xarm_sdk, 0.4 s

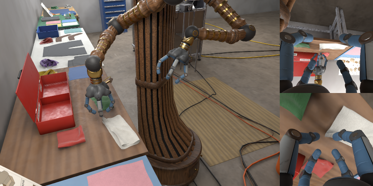R -206 -575 929, 0 0 -100, 62 -78 1, 54, tips 0 -38 178, 36 0 178, 0 36 178, -36 0 178. L 70 -250 1050, -30 -49 -82, 91 13 -40, 100, tips 0 60 179, 60 0 179, 0 -60 179, -60 0 179. Base. Camera 443 -1317 1599, -41 76 -51, 89 45 -3
right.set_servo_cartesian([-205.6, -575.3, 929.4, 179.7, 0.0, 38.6])
right.set_gripper_position(237)
right.move_thumb(0.0, -37.6, 178.4)
right.move_index(36.5, 0.0, 178.3)
right.move_middle(-0.2, 36.5, 178.2)
right.move_ring(-36.2, 0.3, 178.0)
left.set_servo_cartesian([69.7, -250.5, 1049.9, -153.8, 24.0, 109.5])
left.set_gripper_position(434)
left.move_thumb(0.0, 59.6, 179.0)
left.move_index(59.8, 0.0, 179.0)
left.move_middle(0.0, -59.8, 179.1)
left.move_ring(-59.8, 0.3, 178.7)
base.move(0.0, 0.0, 0.0)

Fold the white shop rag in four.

right.set_servo_cartesian([-207.9, -573.6, 926.4, 179.8, 0.0, 22.0])
right.set_gripper_position(228)
right.move_thumb(0.0, -36.0, 178.8)
right.move_index(34.0, 0.0, 178.4)
right.move_middle(-0.2, 34.2, 178.5)
right.move_ring(-34.3, 0.3, 178.2)
left.set_servo_cartesian([69.8, -250.5, 1049.9, -153.7, 24.0, 109.5])
left.set_gripper_position(436)
left.move_thumb(0.0, 60.3, 179.0)
left.move_index(60.0, 0.0, 179.0)
left.move_middle(0.0, -60.0, 179.1)
left.move_ring(-60.1, 0.3, 178.7)
